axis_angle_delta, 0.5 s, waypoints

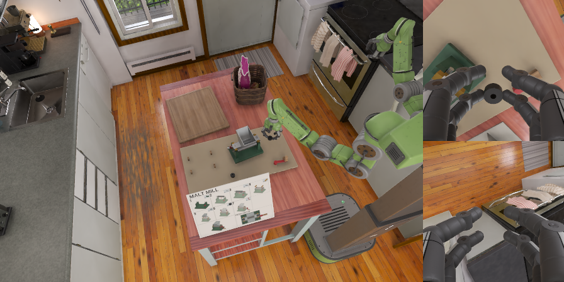R 678 -246 371, 43 -3 -90, 87 -24 43, 27, tips 18 -21 146, 18 21 147, -18 21 146, -18 -22 147. L 452 436 159, -1 0 -100, -64 -77 1, 19, tips 18 18 147, 18 -18 147, -18 -19 147, -18 19 147. Base. Camera -295 870 1439, 54 -6 -84, -26 -96 -10

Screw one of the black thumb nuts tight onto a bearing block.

right position: 0.0 0.0 0.0
left position: 2.5 4.9 1.2; rotation: 0.00 -0.01 -1.00 34.1; gripper: 1.9; thumb: 0.0 0.1 0.0; index: 0.0 0.0 0.1; middle: 0.0 0.6 -0.1; ring: 0.0 -0.6 -0.2
base: 0.0 0.0 0.0
